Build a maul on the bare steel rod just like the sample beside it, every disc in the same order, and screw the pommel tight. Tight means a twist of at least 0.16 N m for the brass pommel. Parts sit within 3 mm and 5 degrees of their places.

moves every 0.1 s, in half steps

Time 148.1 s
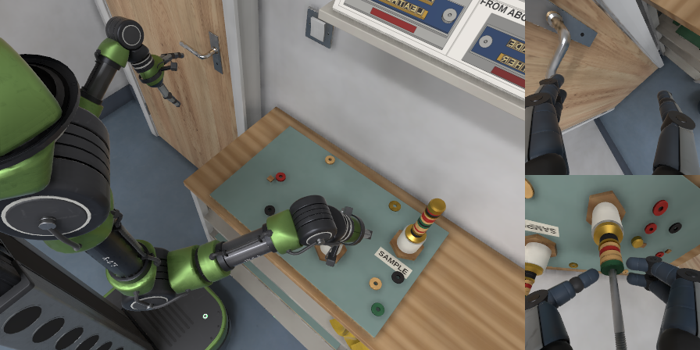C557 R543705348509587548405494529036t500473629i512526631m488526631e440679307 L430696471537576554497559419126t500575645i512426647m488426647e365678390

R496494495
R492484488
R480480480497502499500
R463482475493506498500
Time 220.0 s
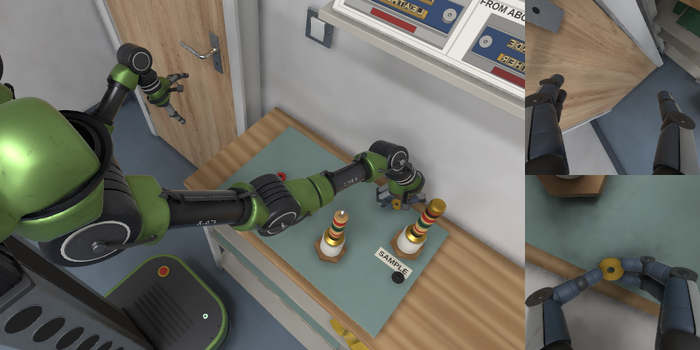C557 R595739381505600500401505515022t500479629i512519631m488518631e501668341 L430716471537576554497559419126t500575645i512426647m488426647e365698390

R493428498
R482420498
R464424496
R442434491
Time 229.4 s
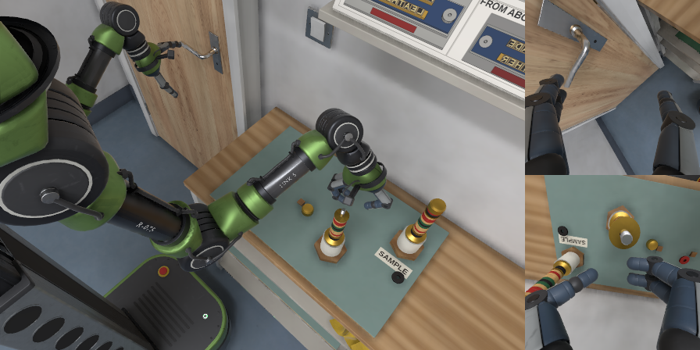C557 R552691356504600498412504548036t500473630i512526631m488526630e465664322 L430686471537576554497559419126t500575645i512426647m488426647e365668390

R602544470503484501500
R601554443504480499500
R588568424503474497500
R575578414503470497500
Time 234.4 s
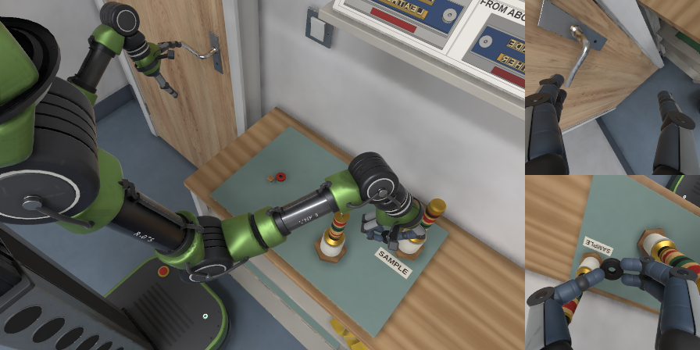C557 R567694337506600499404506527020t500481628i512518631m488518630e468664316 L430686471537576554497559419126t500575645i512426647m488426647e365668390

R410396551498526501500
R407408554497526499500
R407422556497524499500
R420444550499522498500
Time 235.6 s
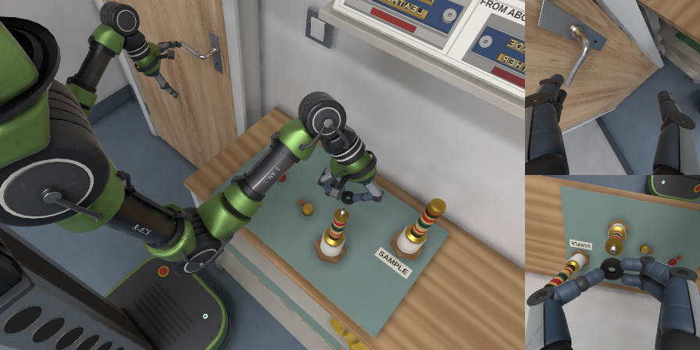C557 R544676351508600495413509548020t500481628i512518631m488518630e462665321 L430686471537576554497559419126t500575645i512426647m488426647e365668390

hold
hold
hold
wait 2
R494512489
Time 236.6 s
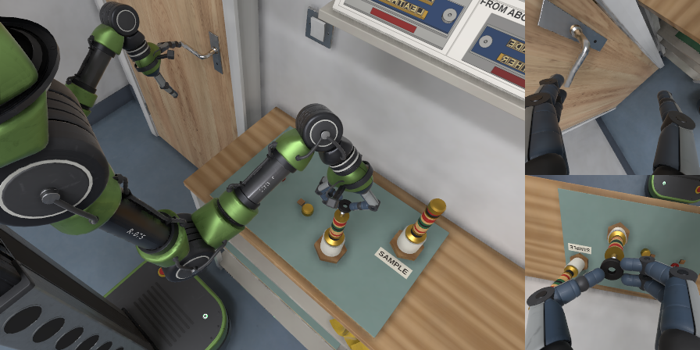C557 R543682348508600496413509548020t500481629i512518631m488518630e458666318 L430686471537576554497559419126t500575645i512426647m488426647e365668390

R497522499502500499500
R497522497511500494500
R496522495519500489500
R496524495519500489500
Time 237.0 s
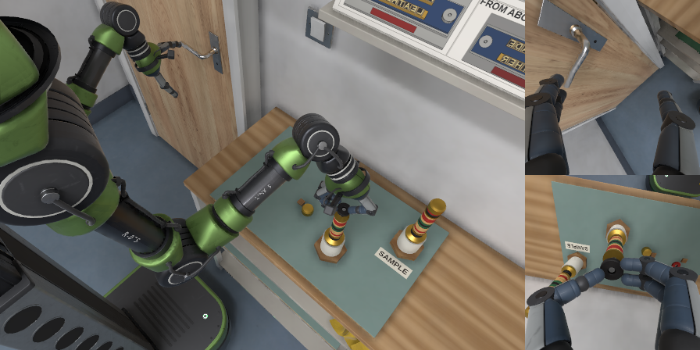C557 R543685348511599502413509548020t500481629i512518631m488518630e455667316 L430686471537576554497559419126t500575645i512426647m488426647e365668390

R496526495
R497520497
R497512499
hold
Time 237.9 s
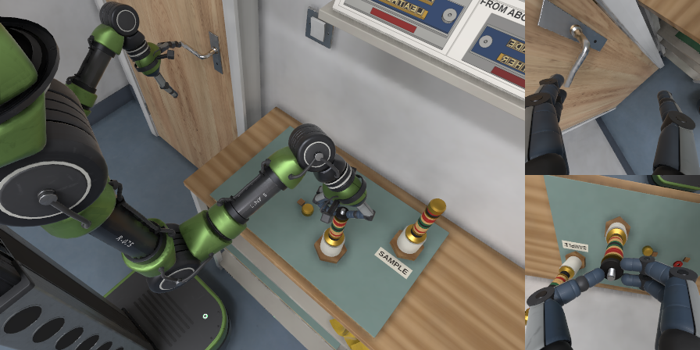C557 R543689348511599503413509549020t500481629i512518631m488518630e452668313 L430686470537576554497559419126t500575645i512426647m488426647e365668390

R501510504481500511500t500503499i500498499m500498499
R501508502t500499500i500501500m500501500
Rt500498500i500503500m500503500
R497500499t500496500i500504500m500504500
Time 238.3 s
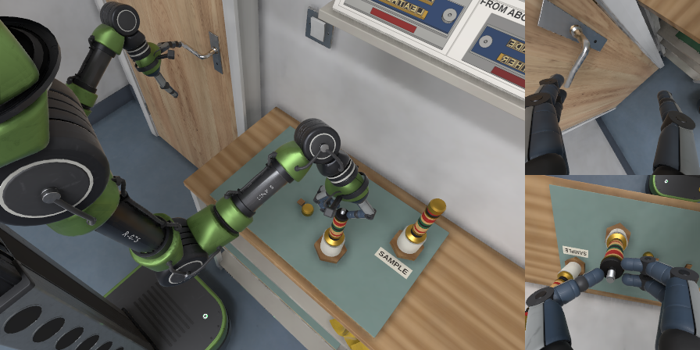C557 R543691348508600496413509548022t500480629i512520631m488520630e455667316 L430686471537576554497559419126t500575645i512426647m488426647e365668390

Rt500495500i500505500m500505500
Rt500494500i500506500m500505500
Rm500504500
Rt500497501
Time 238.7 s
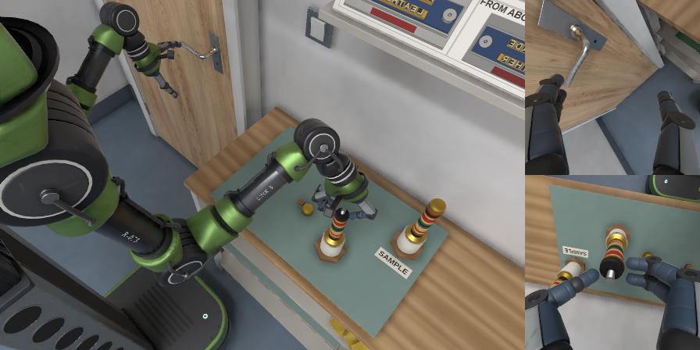C557 R543691348508600496413509548033t500474629i512525631m488525630e455667316 L430686471537576554497559419126t500575645i512426647m488426647e365668390

R500494500
R501486502
R504484511500504500500
R509492524499508503500
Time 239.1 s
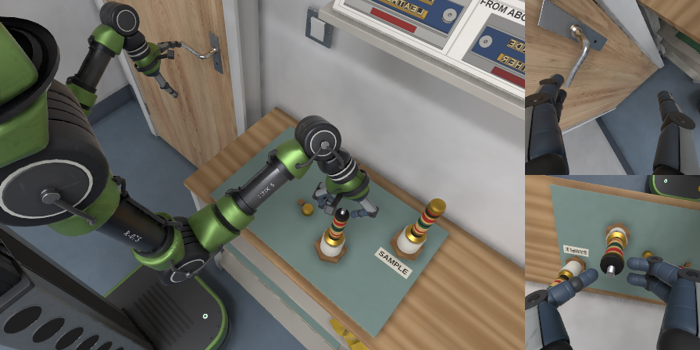C557 R543689349507600496413509549036t500473630i512526631m488526630e456667317 L430686471537576554497559419126t500575645i512426647m488426647e365668390

R507506544499514503500
R499522564501520502500
R478538582501524502500
R459546593500528500500
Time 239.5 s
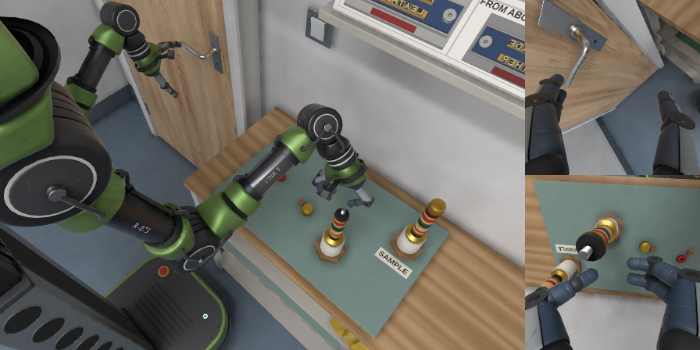C557 R543692358506600495418508557036t500473630i512526631m488526630e460665322 L430686471537576554497559419126t500575645i512426647m488426647e365668390

R442552599500528500500
R436556601502530499500
R434560600503530501500
R434560600503530501500
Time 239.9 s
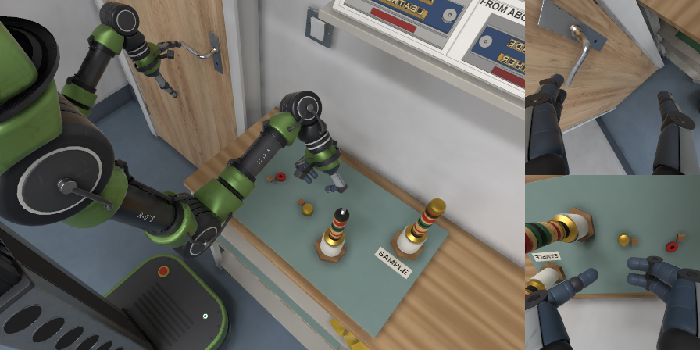C557 R534701375505600494429508570036t500473630i512526631m488526630e460664328 L430686471537576554497559419126t500575645i512426647m488426647e365668390

R433562598503528501500
R433562598503528501500
R432564596503528501500
R432566594504526501500
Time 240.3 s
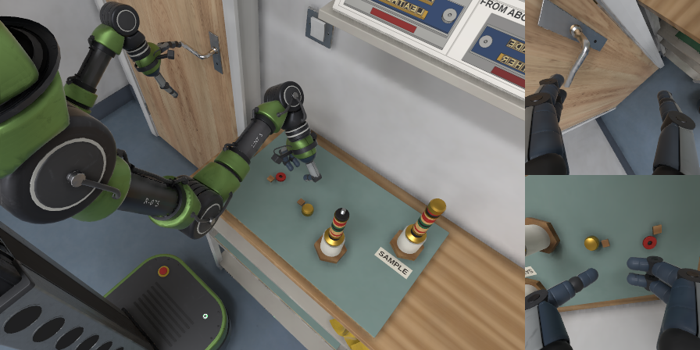C557 R521713393503600494443507582036t500473630i512526631m488526630e461661337 L430686471537576554497559419126t500575645i512426647m488426647e365668390

R436570589504526501500
R440572581503524501500
R451568564503520501500
R467560544503514501500
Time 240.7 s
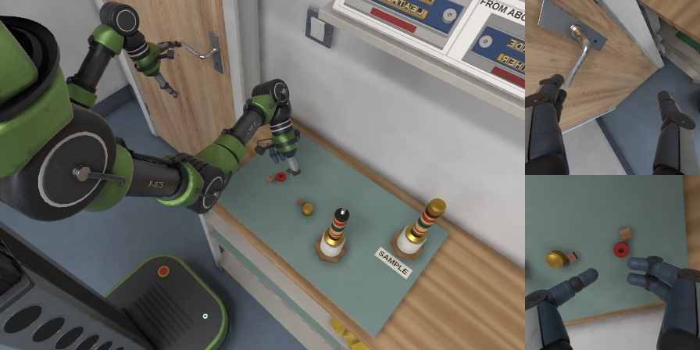C557 R513724405503600495453506588036t500473630i512526631m488526630e462656348 L430686471537576554497559419126t500575645i512426647m488426647e365668390

R482548521
R493532509
R496520501
R499510498
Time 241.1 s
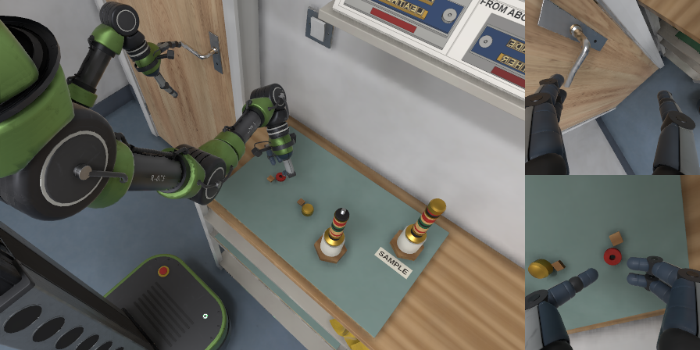C557 R510731408502600496456505589036t500473630i512526631m488526630e463654352 L430686471537576554497559419126t500575645i512426647m488426647e365668390

R499506496500500500500
hold
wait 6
R501500497
hold
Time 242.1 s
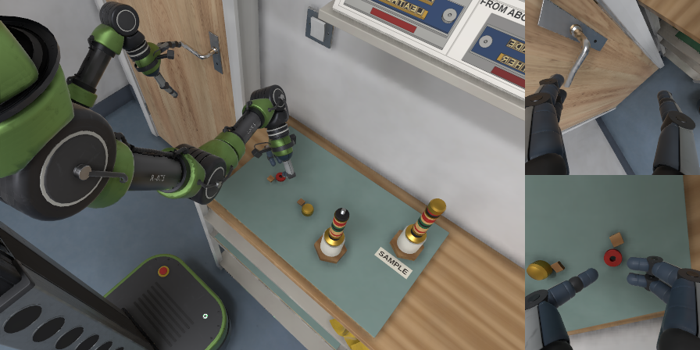C557 R510732408502600495456505589036t500473630i512526631m488526630e463654352 L430686471537576554497559419126t500575645i512426647m488426647e365668390

hold
hold
R499514496
R499530496
R499542496
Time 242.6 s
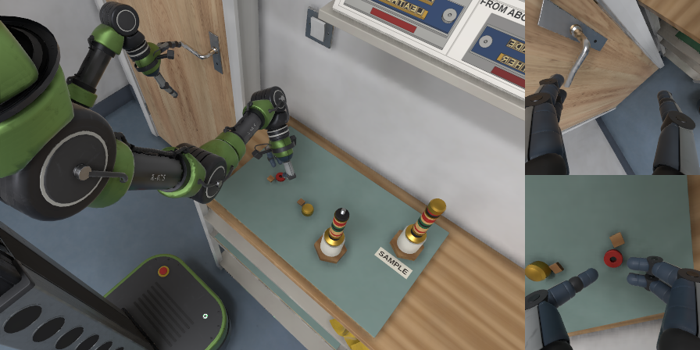C557 R510734408502600495455505589036t500473630i512526631m488526630e463653353 L430686471537576554497559419126t500575645i512426647m488426647e365668390

R499542498t500504500i500495500m500496500
R499536498t500505500m500495500
R499528498t500505500i500495500
R499516498t500505500i500495500m500495500
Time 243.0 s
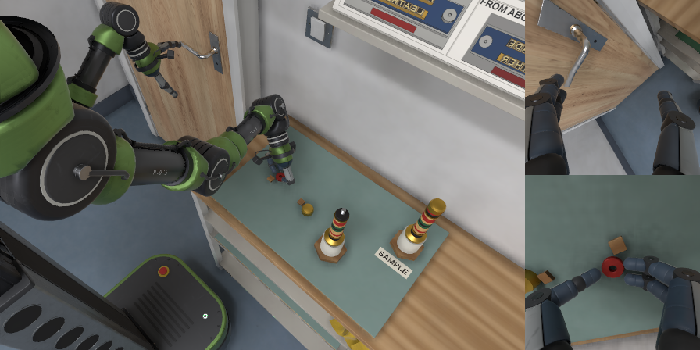C557 R510741408502600495456505589027t500477630i512522631m488522630e465651355 L430686471537576554497559419126t500575645i512426647m488426647e365668390

R499506498t500505500i500495500m500495500
R499502498t500505500i500495500m500495500
Rt500501500i500499500m500499500
Rt500504497i500497498m500498498
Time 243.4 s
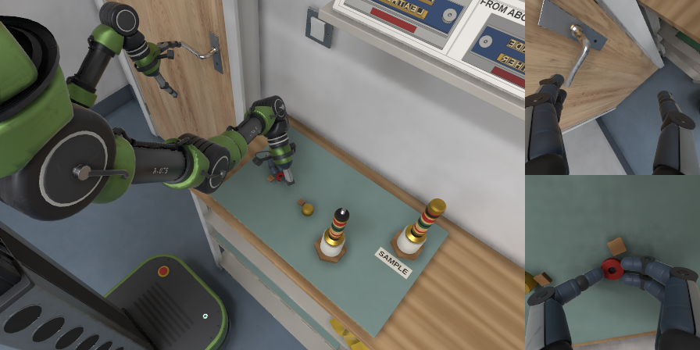C557 R511741408502600495456505589022t500480630i512519632m488519631e465650356 L430686471537576554497559419126t500575645i512426647m488426647e365668390

Rm500497498
Rt500506497i500495498m500496498
Ri500495498m500495498
Rt500506498i500494498
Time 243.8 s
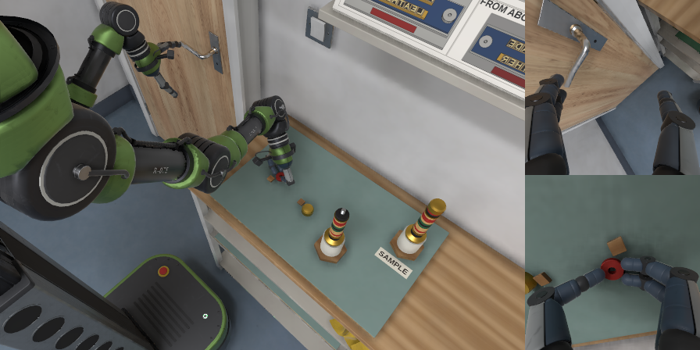C557 R511741408502600495456505589020t500482628i512519631m488519630e465650356 L430686471537576554497559419126t500575645i512426647m488426647e365668390

R499496496
R499490496
R499478496t500507497i500493497m500494498
R499462498t500508496
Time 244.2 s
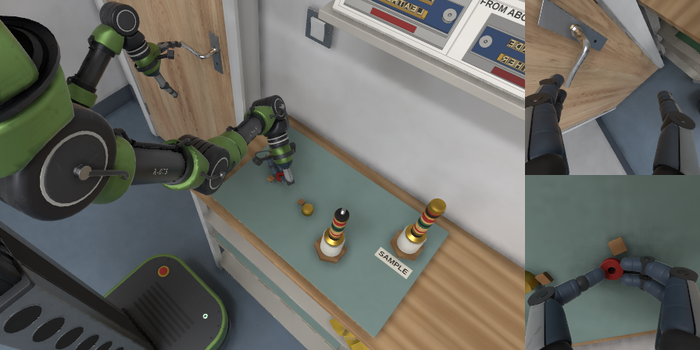C557 R511740408502600495456505589020t500482629i512518631m488518630e465651355 L430686471537576554497559419126t500575645i512426647m488426647e365668390

R499446496
R502428493t500509495i500492496m500493497
R507422485500496500500
R520426474500492500500t500511494i500491496m500492496
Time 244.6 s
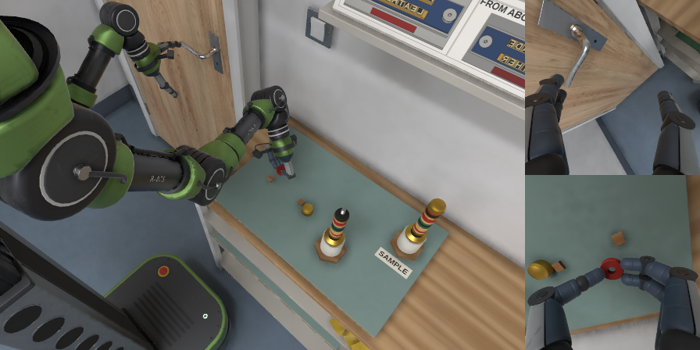C557 R511730407502600496455505589020t500482629i512518631m488518631e463655351 L430686471537576554497559419126t500575645i512426647m488426647e365668390

R537438455500484500500
R555452434500476500500
R567462419500472500500
R570470411497470499500
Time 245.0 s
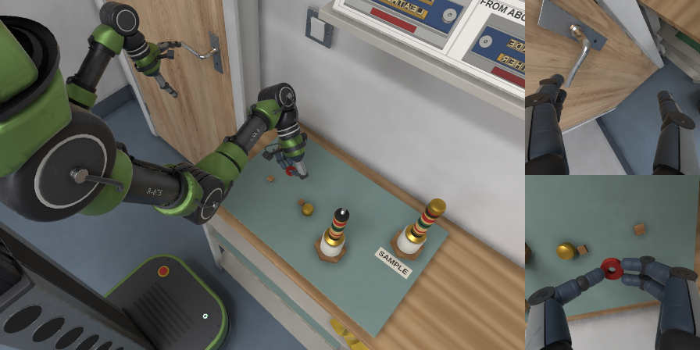C557 R519721399503600496445504584020t500482629i512518631m488518631e462659342 L430686471537576554497559419126t500575645i512426647m488426647e365668390

R564478422499474498500
R549484440499480498500
R531490461499486498500
hold
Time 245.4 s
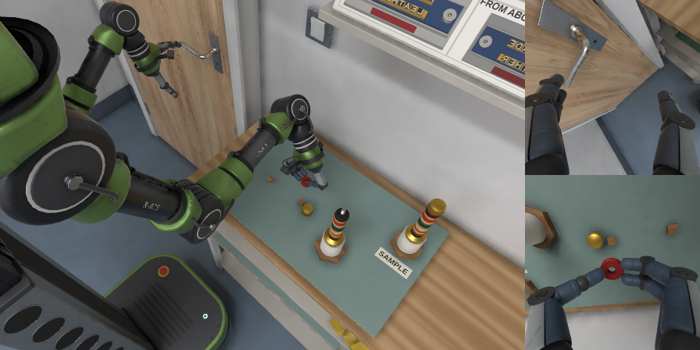C557 R528718388503600497435505576020t500482629i512518631m488518631e462662335 L430686471537576554497559419126t500575645i512426647m488426647e365668390

hold
hold
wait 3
R498500501
hold
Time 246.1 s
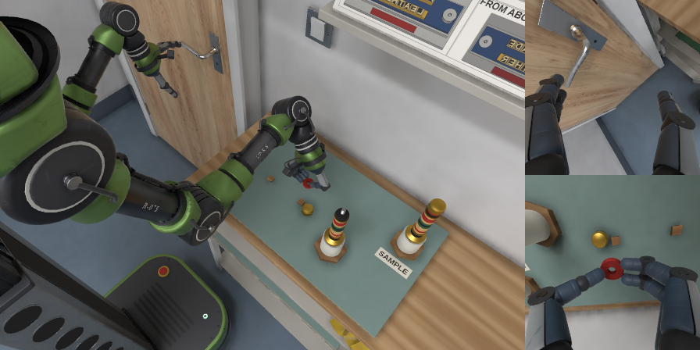C557 R529718387504600496434506575020t500482629i512518631m488518631e461662334 L430686471537576554497559419126t500575645i512426647m488426647e365668390

hold
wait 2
R499490498e503490501 L499490498e501490502
R499474498e503474501 L499474498e501474502
R499454498e503456501 L499454498e503458503
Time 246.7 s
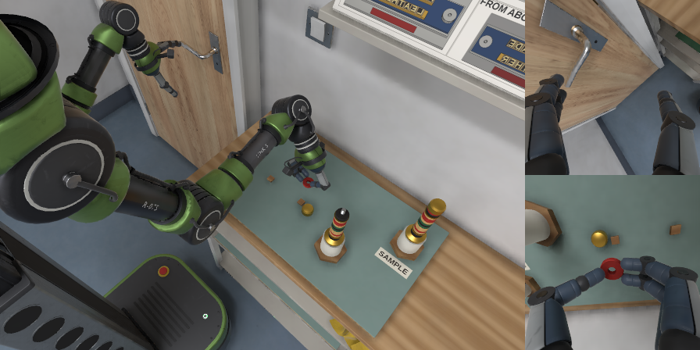C557 R529717387504600496434506575020t500482629i512518631m488518631e462661334 L430685471537576554497559419126t500575645i512426647m488426647e365667390

R497438499e503448501 L497438499e504448505
R497434497e503444501 L497434499e504446505
R497434497e503444501 L497434499e503444503
R499438498e503442501 L499438498e501442502
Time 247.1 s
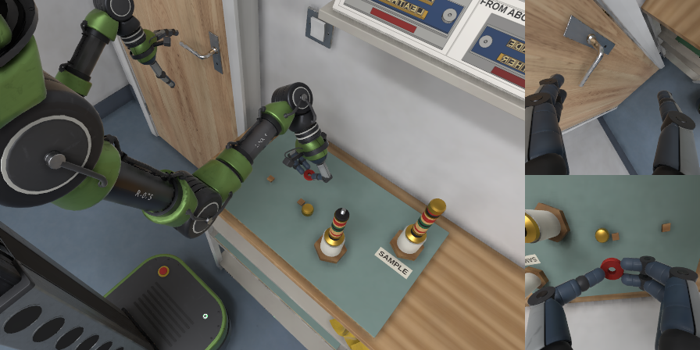C557 R528707387504600496434506575020t500482629i512518631m488518631e461652334 L430675471537576554497559419126t500575645i512426647m488426647e365658390

R499442498e503440503 L499442498e501442502
R499454498e503442503 L499452498e499444498
R499470498e503456503 L499470498e499458498
hold
